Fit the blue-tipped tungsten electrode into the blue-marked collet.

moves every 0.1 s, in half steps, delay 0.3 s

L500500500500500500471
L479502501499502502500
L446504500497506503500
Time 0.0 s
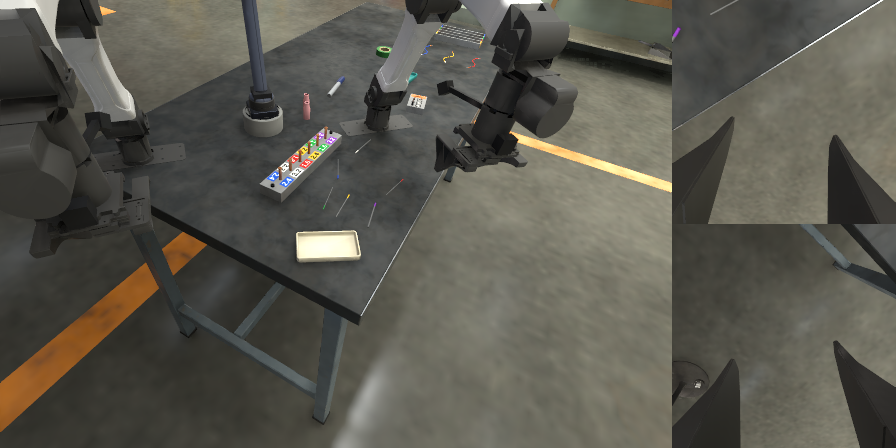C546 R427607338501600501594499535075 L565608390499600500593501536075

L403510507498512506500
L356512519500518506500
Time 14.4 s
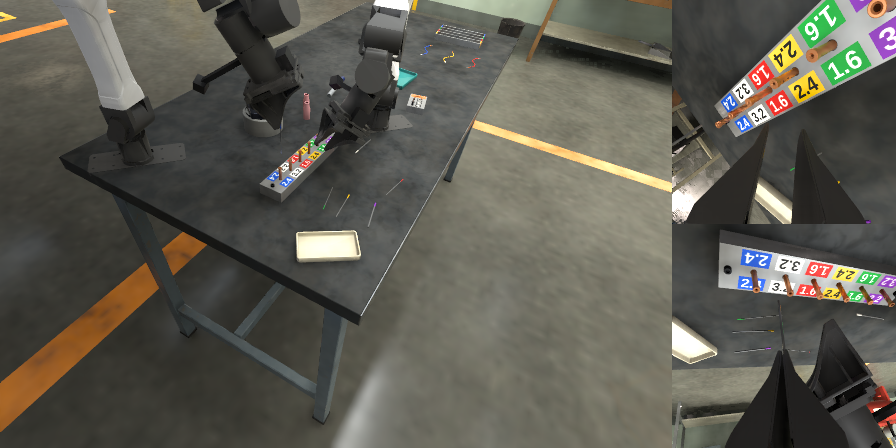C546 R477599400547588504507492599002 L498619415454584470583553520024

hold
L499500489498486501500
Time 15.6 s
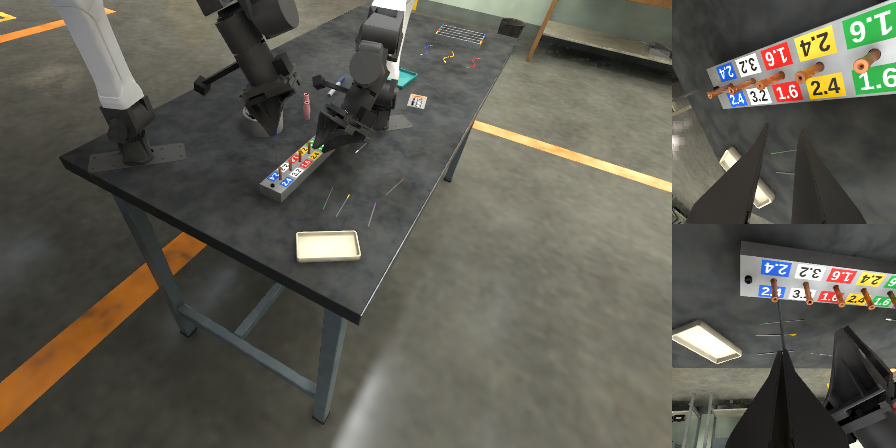C546 R475601397545589492517501599002 L498619412462583459572554543024

hold
hold
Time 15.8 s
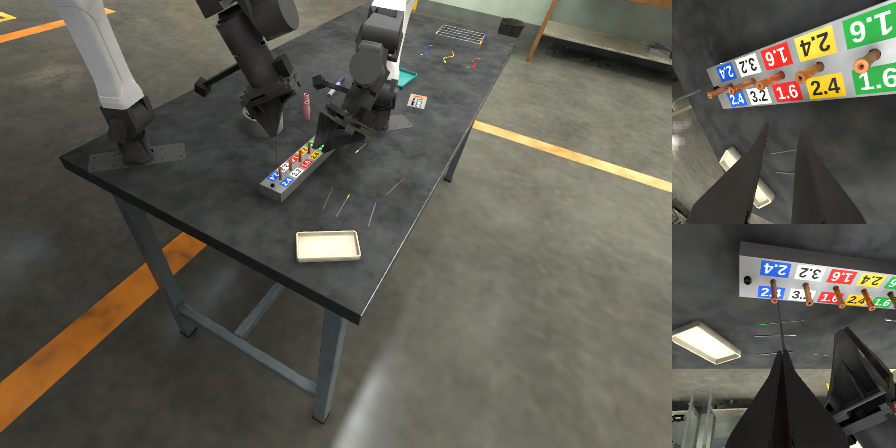C546 R475602397545589492517500599002 L498619412462583459572554543024

hold
hold
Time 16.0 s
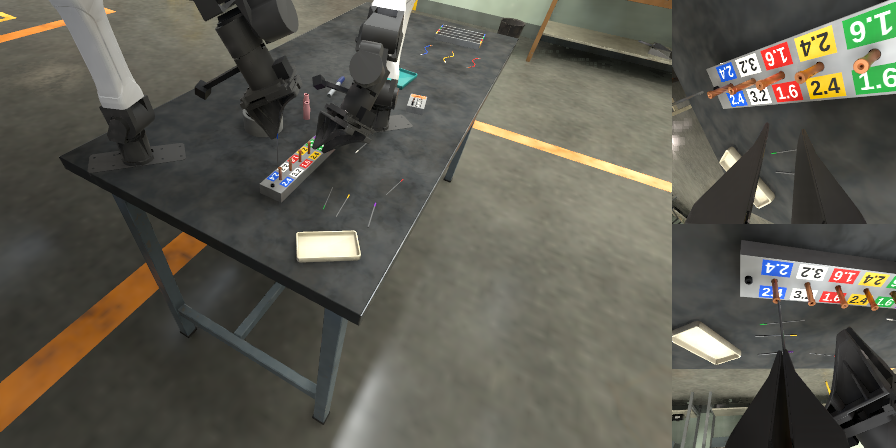C546 R476603396546588492517500599002 L498619412462583459572554543024

hold
hold
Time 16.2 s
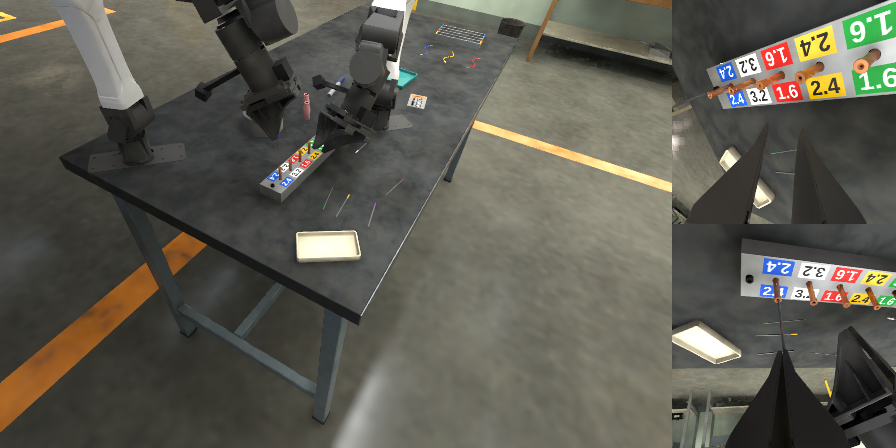C546 R476603396547588493516500599002 L498619412462583459572554543024

R510496494495494495500
R515492492491490494500
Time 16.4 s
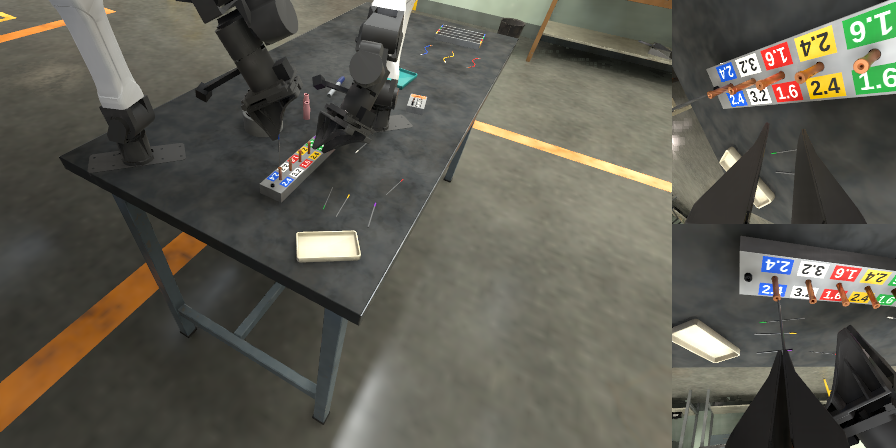C546 R476603396547588493516499599002 L498619412462583459572554543024

R510492494493492494500
R505496497497496497500
R501496498500500500500
R500496500
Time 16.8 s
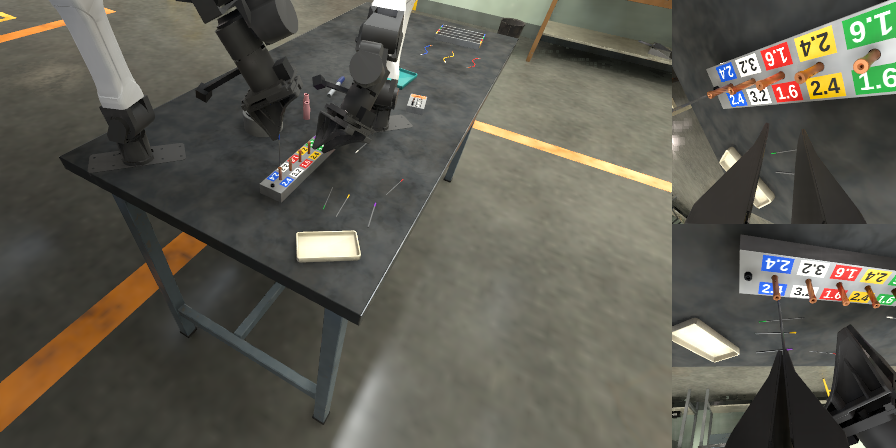C546 R477603396548588493515500599002 L498619412462583459572554543024

hold
hold
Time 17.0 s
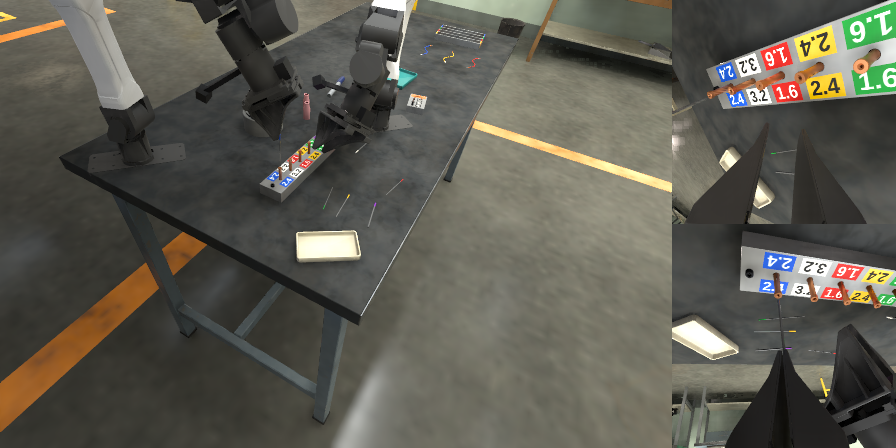C546 R477603396548587493514501599002 L498619412462583459572554543024

R493498502501500502500
R489500503501500504500
R493498502
R498496501500500500500
R502496501
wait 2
